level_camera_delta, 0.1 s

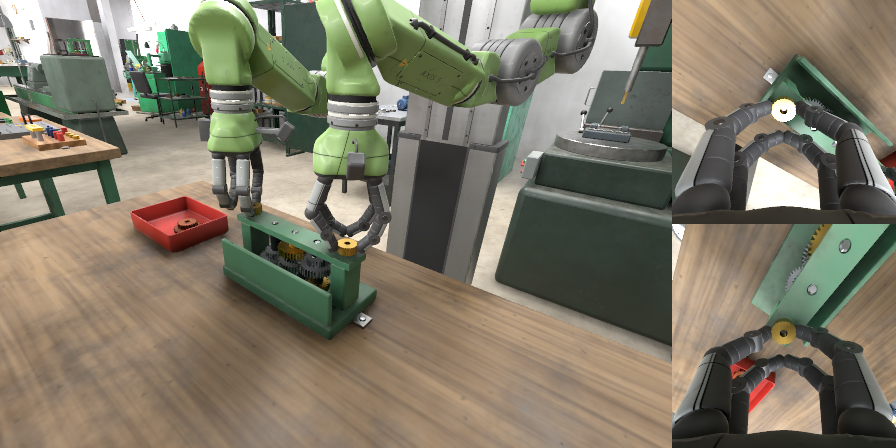R -150 216 512, 0 100 0, -3 0 -100, 22, tips 18 -19 147, 18 19 147, -18 5 142, -18 -6 142. L 22 215 407, 0 100 0, -100 0 0, 21, tips 19 18 147, 18 -19 147, -18 -6 142, -18 5 142. Base. Camera 1176, 1 44 90, 100 -3 0

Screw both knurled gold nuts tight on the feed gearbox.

R502500508500555500485t500520492i500473488m500487494r500514493 L508500499500555501485t499481492i501528487m500512494r500488494 B500500500
